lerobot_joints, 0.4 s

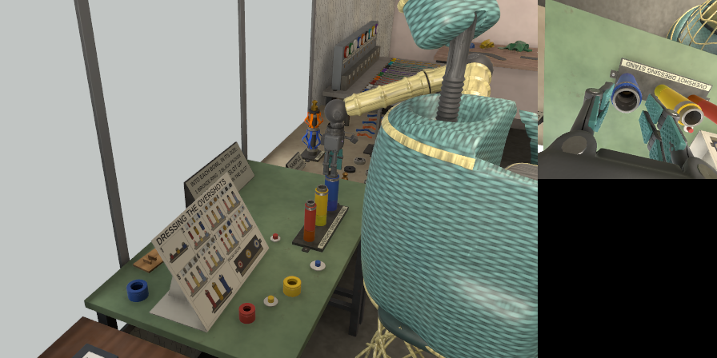R joints 129 78 33 117 -92 -70 -156, 579 -498 191, 0 -1 -100, -19 98 -1, 54. Torso joints 831. Base. Camera -237 1031 1064, 52 -71 -47, -81 -59 0
{"j1.pos": 129.4, "j2.pos": 78.0, "j3.pos": 32.9, "j4.pos": 116.9, "j5.pos": -91.8, "j6.pos": -70.5, "j7.pos": -155.7, "grip.pos": 48, "t1.pos": 830.8, "forward.pos": 0.0, "left.pos": 0.0, "turn_left.pos": 0.0}

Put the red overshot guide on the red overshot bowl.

{"j1.pos": 127.3, "j2.pos": 72.8, "j3.pos": 36.6, "j4.pos": 123.4, "j5.pos": -91.0, "j6.pos": -70.3, "j7.pos": -146.5, "grip.pos": 59, "t1.pos": 832.2, "forward.pos": 0.0, "left.pos": 0.0, "turn_left.pos": 0.0}
